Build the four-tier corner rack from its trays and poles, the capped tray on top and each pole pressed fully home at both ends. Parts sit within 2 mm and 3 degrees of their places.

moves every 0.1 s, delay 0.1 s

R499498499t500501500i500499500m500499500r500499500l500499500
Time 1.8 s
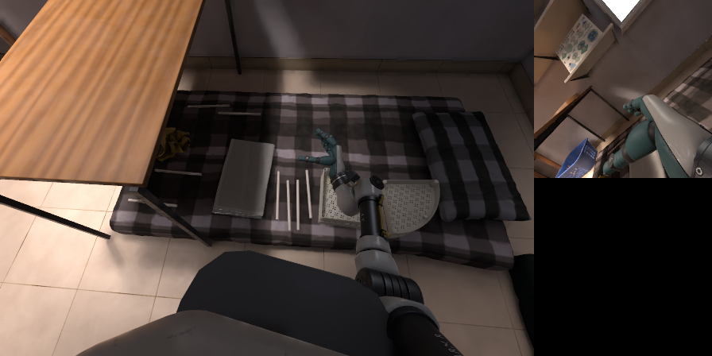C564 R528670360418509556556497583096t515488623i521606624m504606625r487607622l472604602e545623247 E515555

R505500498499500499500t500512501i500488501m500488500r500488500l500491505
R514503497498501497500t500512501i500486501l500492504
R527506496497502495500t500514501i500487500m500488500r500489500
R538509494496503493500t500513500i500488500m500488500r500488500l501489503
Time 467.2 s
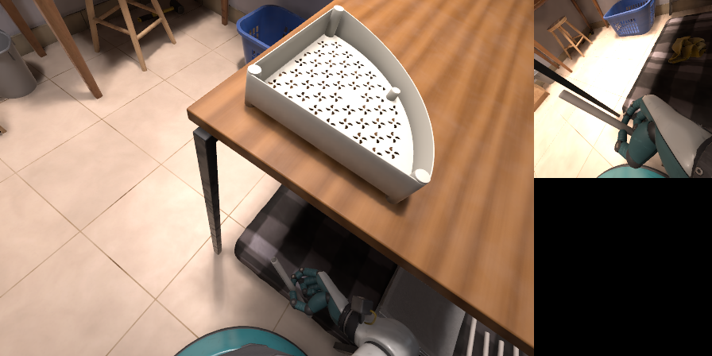C560 R534652256415553499525542587001t517536605i520558607m506545562r490543557l479538554e593586164 E483532

R513508447487503501500
R519515449487502498500
R524520452487501495500
R526523456488501493500
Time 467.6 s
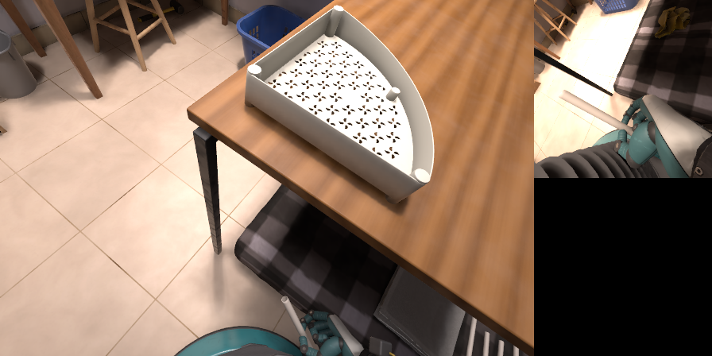C560 R541657235416554492529557577001t517536605i520558607m506545562r490543557l479538554e598571158 E483532

R529524458489500491500
R531525459490499490500
R532525462490498490500
R534525464490497489500
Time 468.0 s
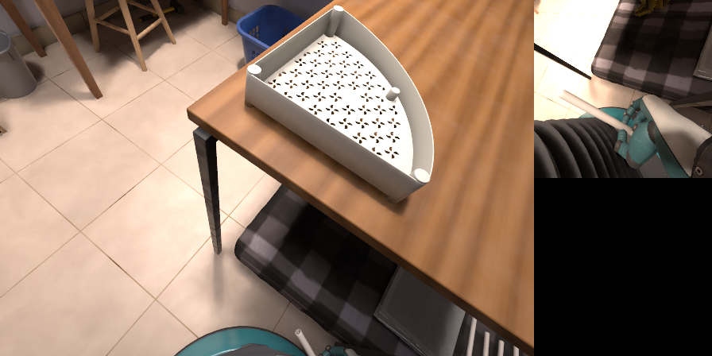C560 R553668218423562483536564568001t517536605i520558607m506545562r490543557l479538554e600564157 E483532

R536524465491496489500
R537524466491496488500
R539523467491496488500
R541522469492495488500
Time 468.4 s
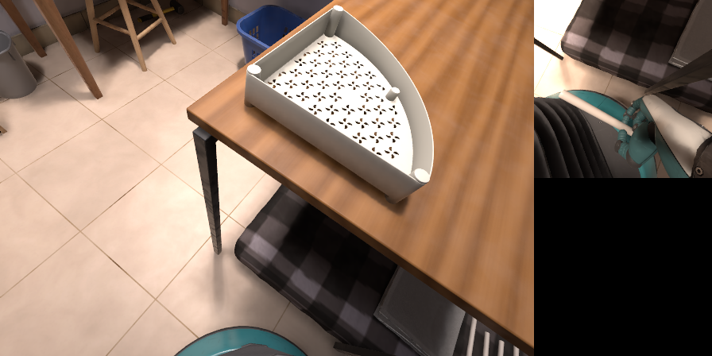C560 R569679203435570470543566561001t517536605i520558607m506545562r490543557l479538554e602562158 E483532

R543520471492495487500
R543519473492495487500
R545518475492494487500
R547517476492494487500
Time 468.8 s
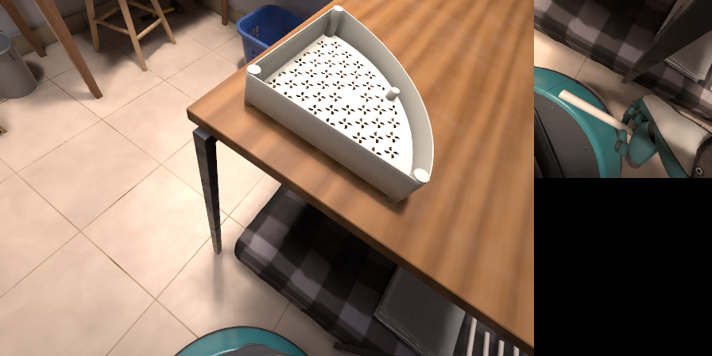C560 R588688191451575457550565557001t517536605i520558607m506545562r490543557l479538554e604563161 E483532

R548515479492494486500
R550513480491494486500
R551511483492494486500
R552509484492494485500
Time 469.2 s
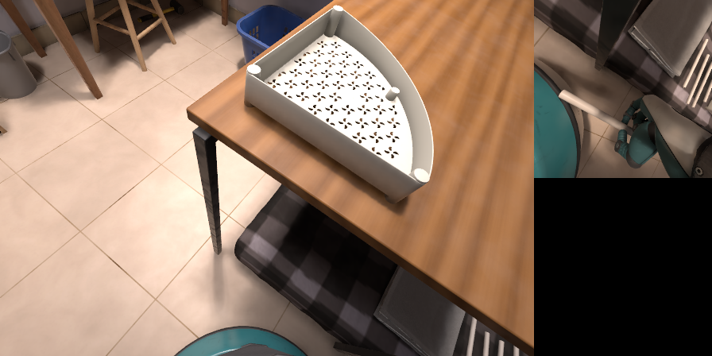C560 R609694182469577444558562553001t517536605i520558607m506545562r490543557l479538554e605567164 E483532

R552507487491494485500
R554505490491495485500
R555502493491495485500
R555499494491495484500
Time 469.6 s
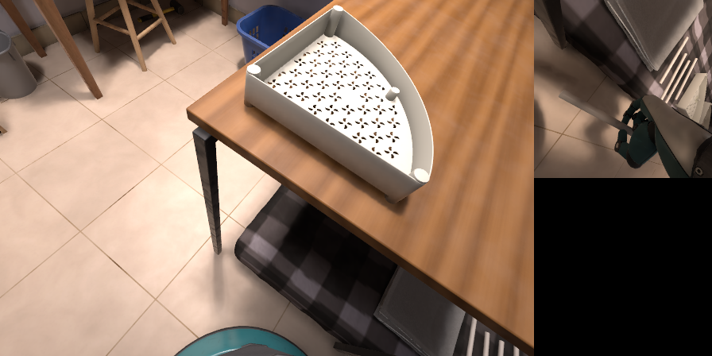C560 R632697176489573432566556550001t517536605i520558607m506545562r490543557l479538554e607573169 E483532

R554496496490495484500
R555493499490496484500
R556489502490497483500
R554486503490498483500
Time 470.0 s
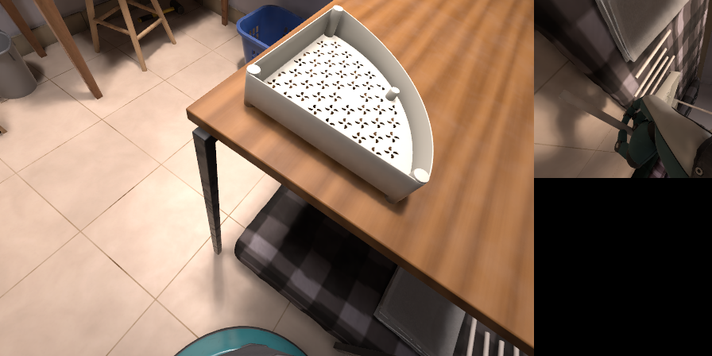C560 R656694175508563422575547546001t517536605i520558607m506545562r490543557l479538554e607579175 E483532

R550483504490499483500
R543481505490499485500
R532483504492500488500
R523486504495500491500
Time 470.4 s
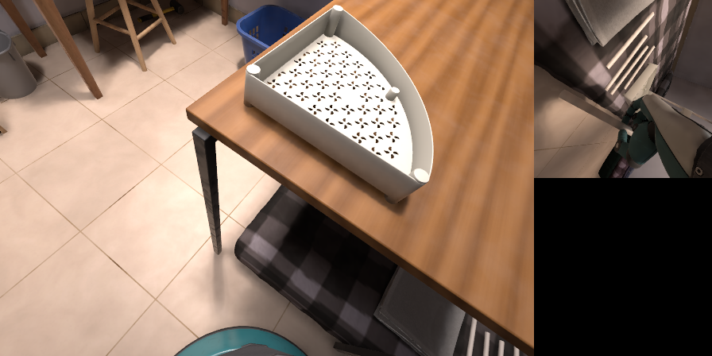C560 R674687176520548415583537541001t517536605i520558607m506545562r490543557l479538554e608586182 E483532

R512492502497500495500
hold
hold
hold
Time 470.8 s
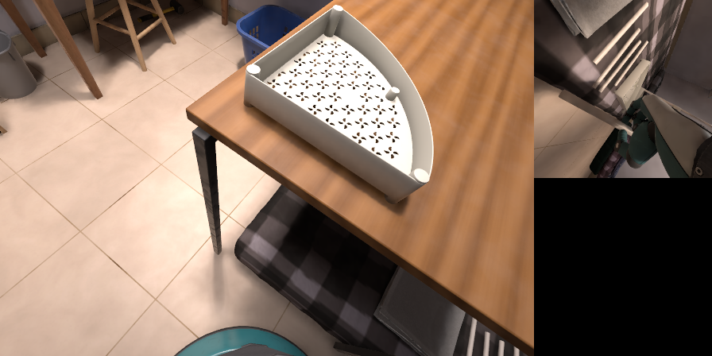C560 R678686177522545413585535540001t517536605i520558607m506545562r490543557l479538554e608587184 E483532

hold
B498498497
B494493492
B488488487
B484484481
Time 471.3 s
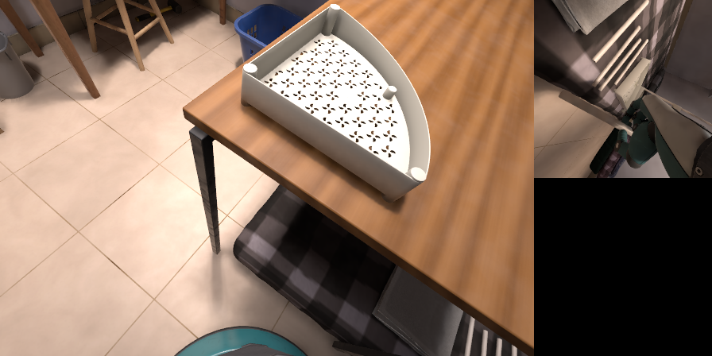C560 R678685176522545413585535540001t517536605i520558607m506545562r490543557l479538554e609587183 E483532

B479480476
B476476471
B472473467
B469470463
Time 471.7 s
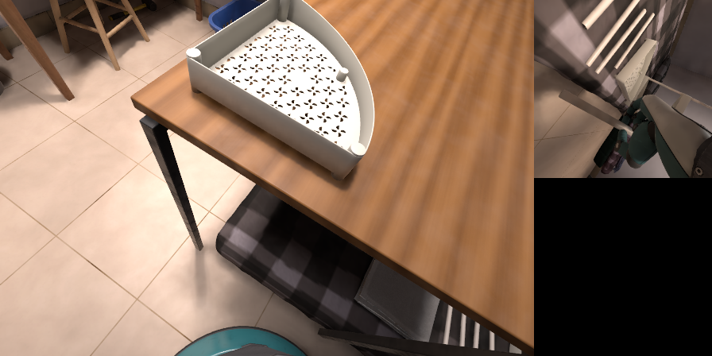C560 R678686176522545413585535540001t517536605i520558607m506545562r490543557l479538554e610587182 E483532

B466467461
B464465458
B462463455
B461463454
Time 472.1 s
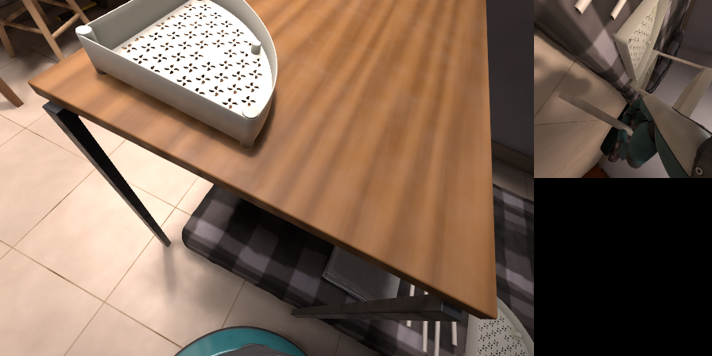C560 R678686176522545413585535540001t517536605i520558607m506545562r490543557l479538554e610587181 E483532

B461463455
B461463455
B462464456
B464465457
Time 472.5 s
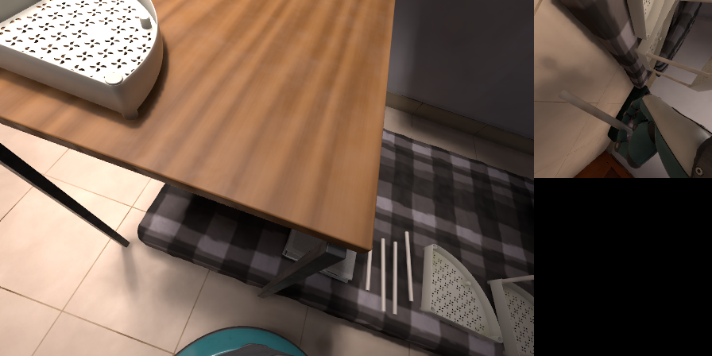C560 R678686177522545413585535540001t517536605i520558607m506545562r490543557l479538554e610587181 E483532

B467468461
R499497500 B469470464
B472473467
B476477472
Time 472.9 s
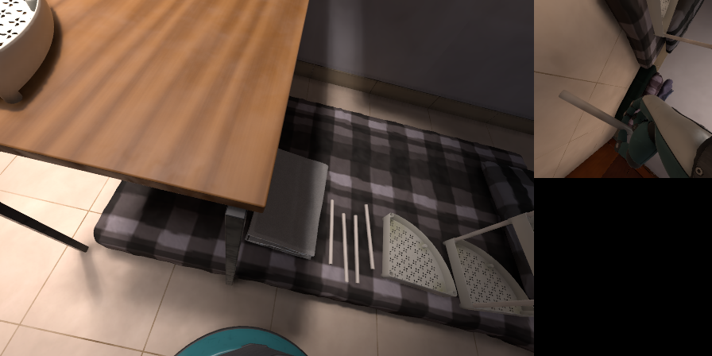C560 R677686177522545413585535540001t517536605i520558607m506545562r490543557l479538554e609587182 E483532

B480481476
B485484481
B490489487
B494494493
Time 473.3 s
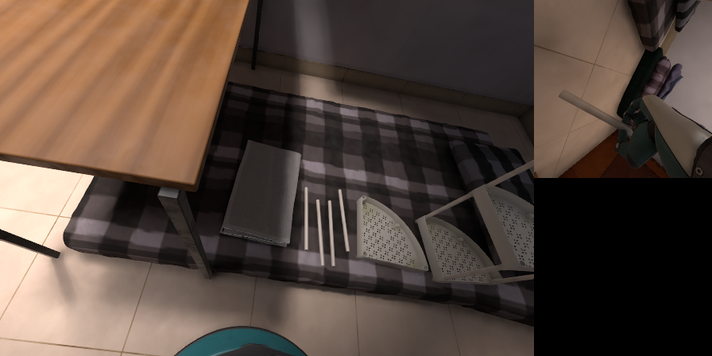C560 R677686177522545414585535540001t517536605i520558607m506545562r490543557l479538554e608587184 E483532

B498497497
B500494495
B500487489
B498479482
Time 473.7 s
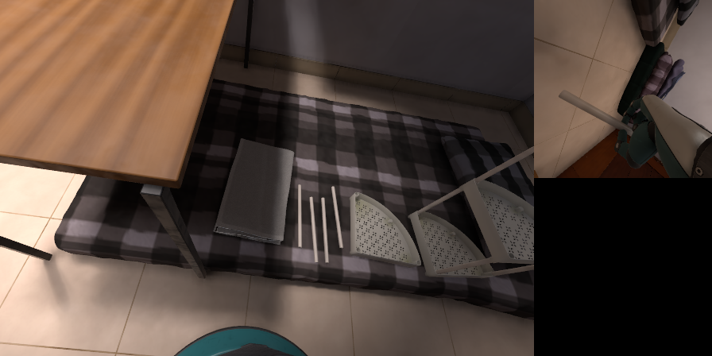C560 R678685177522545413585534540001t517536605i520558607m506545562r490543557l479538554e609587184 E483532

B497472476
B497466471
B497460466
B496455461
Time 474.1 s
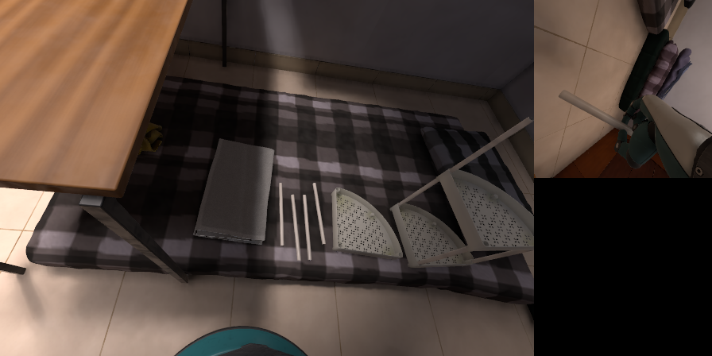C560 R678686177522545413585535540001t517536605i520558607m506545562r490543557l479538554e611587183 E483532

B495451457
B495448454
B494444452
B494443451
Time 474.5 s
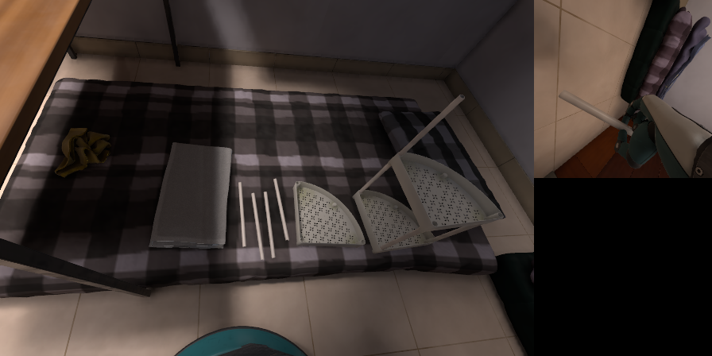C560 R678686177522545413585535540001t517536605i520558607m506545562r490543557l479538554e611587183 E483532

B494442450
B494444451
B494445452
B494447454
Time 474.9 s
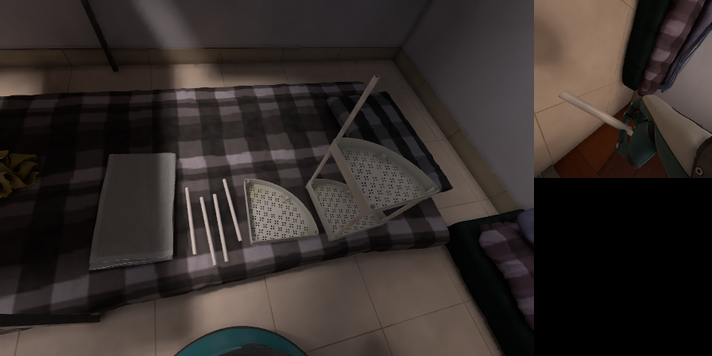C560 R678686177522545413585535540001t517536605i520558607m506545562r490543557l479538554e611587183 E483532

B495451457
B496455460
B497461466
B497466471
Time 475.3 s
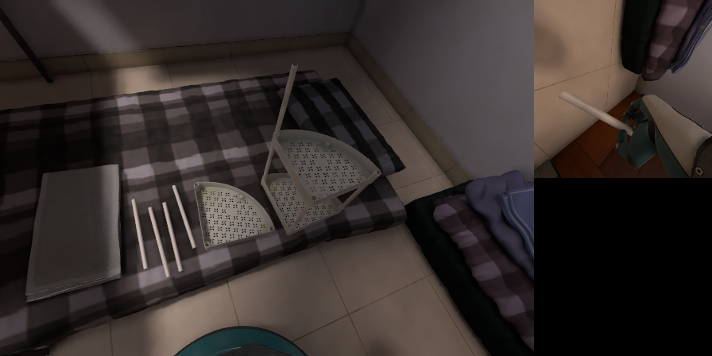C560 R677686177522545413585535540001t517536605i520558607m506545562r490543557l479538554e609587183 E483532

B498473476
B498480482
B499487489
B500494495
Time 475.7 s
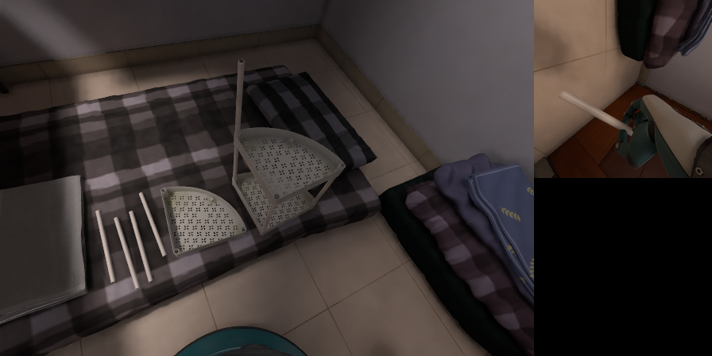C560 R677686177522545413585535540001t517536605i520558607m506545562r490543557l479538554e608587184 E483532

hold
hold
hold
hold
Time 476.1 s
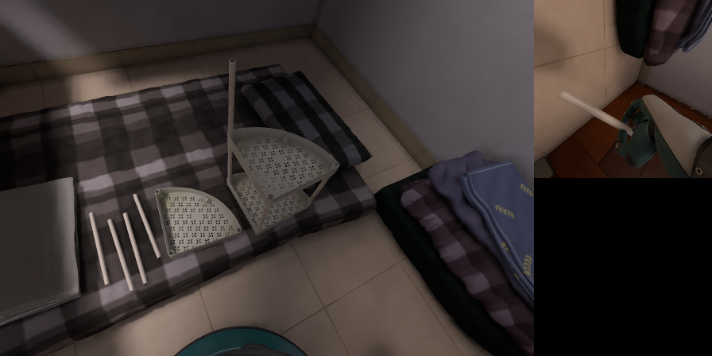C560 R678685177522545413585535540001t517536605i520558607m506545562r490543557l479538554e608587184 E483532

hold
hold
R498499510501498501500
R496500523501496503500
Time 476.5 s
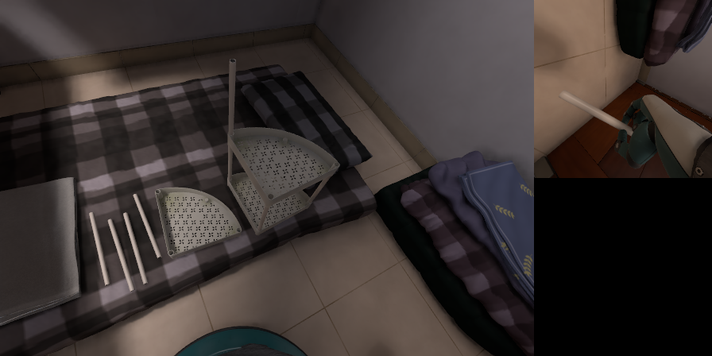C560 R677686178523545414584535541001t517536605i520558607m506545562r490543557l479538554e608587184 E483532

R493501537501493504500
R491502545502491505500
R488501552502490506500
R486500555502489506500
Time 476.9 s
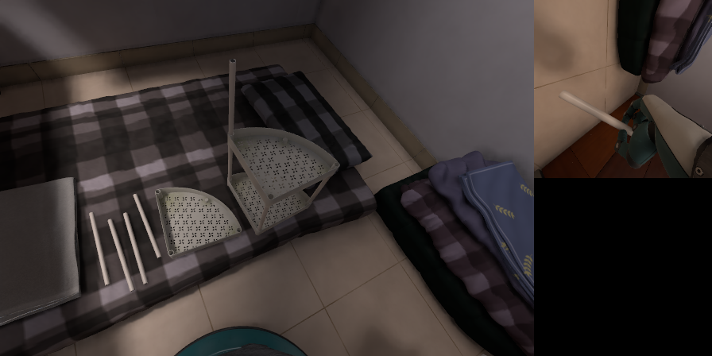C560 R674687196529549418576540551001t517536605i520558607m506545562r490543557l479538554e610587188 E483532

R484498555502489506500
R483496555502488506500
R481494553502488506500
R480493553502487506500
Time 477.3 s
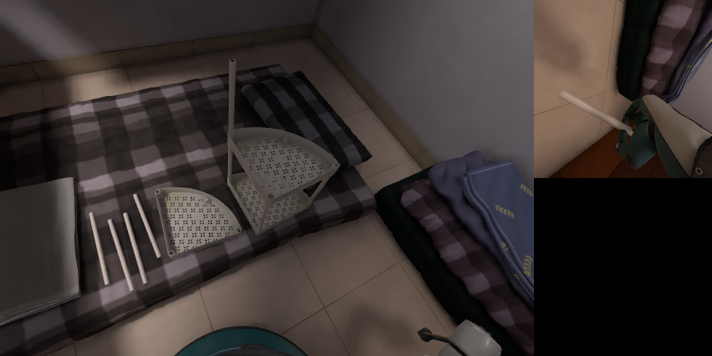C560 R668687219538554425563544564001t517536605i520558607m506545562r490543557l479538554e613586193 E483532

R478491552502487505500
R477490553502487505500
R476488550502487505500
R474486550502486504500
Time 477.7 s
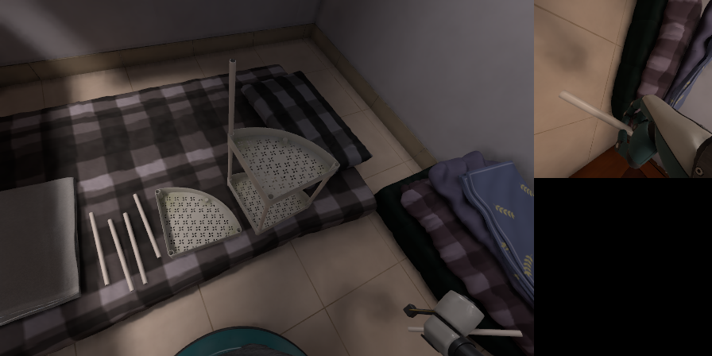C560 R660684242548559435546546576001t517536605i520558607m506545562r490543557l479538554e615585199 E483532

R473484547502486504500
R472482546502486503500
R471480546502485503500
R470479545502485503500
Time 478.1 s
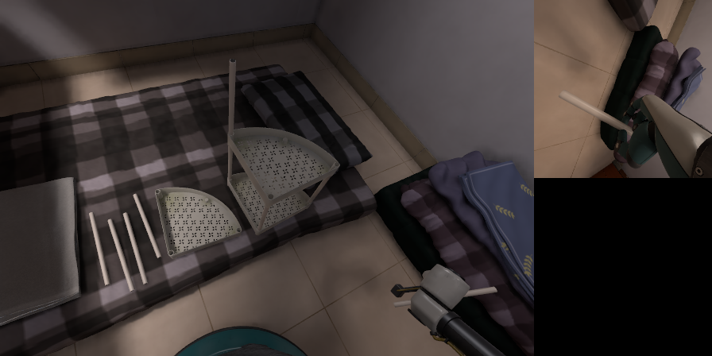C560 R649677262557563447527546584001t517536605i520558607m506545562r490543557l479538554e616585203 E483532

R469477543503485502500
R468476541503485502500
R468474539503484502500
R467471539503484501500
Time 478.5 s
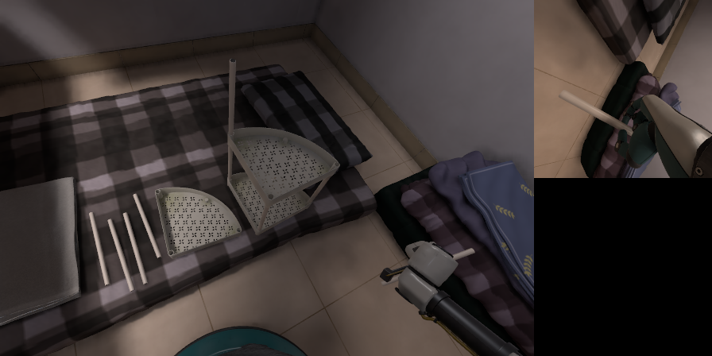C560 R636668280565566463506543590001t517536605i520558607m506545562r490543557l479538554e617584208 E483532

R467470537504484500500
R467469535504485500500
R467467533504485500500
R467465532505485499500
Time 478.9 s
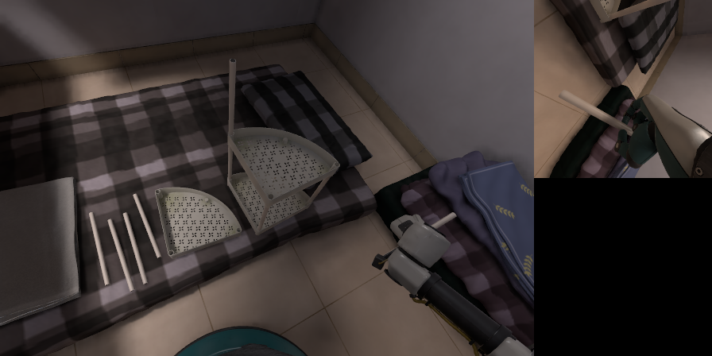C560 R623656296571568482486539591001t517536605i520558607m506545562r490543557l479538554e617585212 E483532

R466463531506484498500
R467462528506484498500
R468461526506484498500
R468459526507485497500
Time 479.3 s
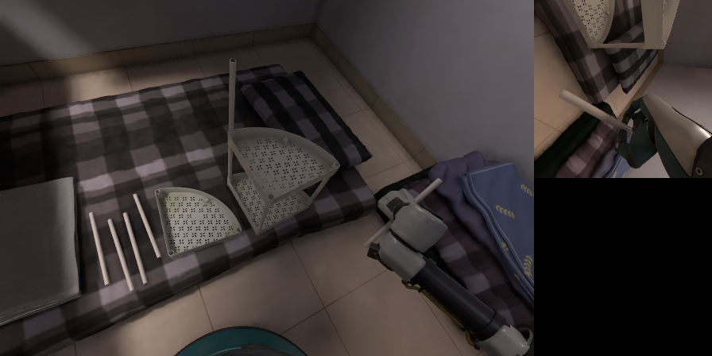C560 R610641310575566505466532589001t517536605i520558607m506545562r490543557l479538554e617585216 E483532

R469458524507485497500
R470457524508485497500
R471456523509485497500
R471456523510486497500
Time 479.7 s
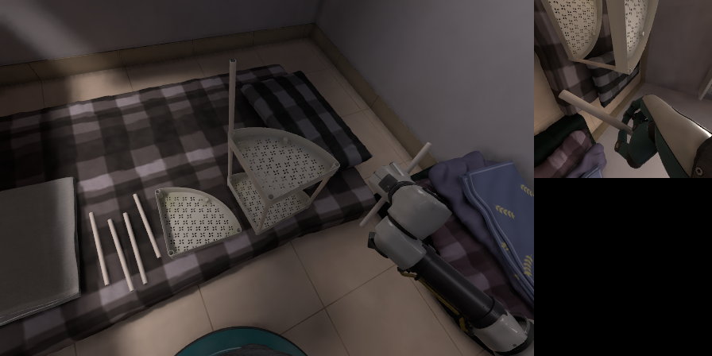C560 R597624321574561527449524583001t517536605i520558607m506545562r490543557l479538554e615588220 E483532

R473456524511486496500
R475457526511486497500
R477461531511485498500
R479466537512485500500
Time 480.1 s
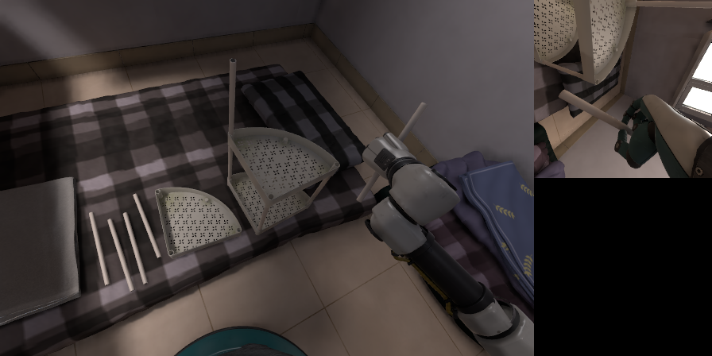C560 R587607333569552551434515574001t517536605i520558607m506545562r490543557l479538554e611593226 E483532

R484479545511486504500
R490490549509488508500
R496506543507490510500
R500517532505493509500
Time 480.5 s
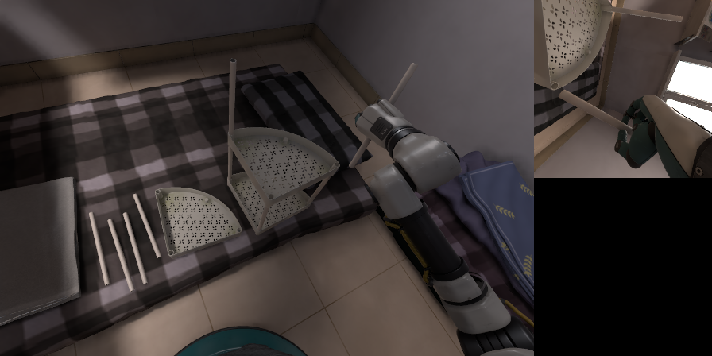C560 R582602353554549568422500562001t517536605i520558607m506545562r490543557l479538554e602600235 E483532

R502524518502497506500
R501522508501499504500
R500514501
hold
